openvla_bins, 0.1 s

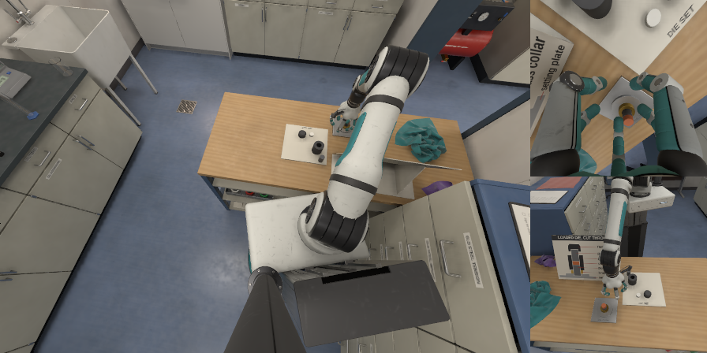R 406 -279 1022, -1 39 92, 46 -82 35, 64, tips 0 -41 146, 38 -12 147, 24 32 146, -23 32 146, -38 -12 146. Base. Camera 934, 0 -40 -92

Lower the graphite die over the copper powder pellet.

114 139 123 128 128 128 113 128 128 128 128 128 128 128 128 128 128 128 128 128 128 128 128 128 128
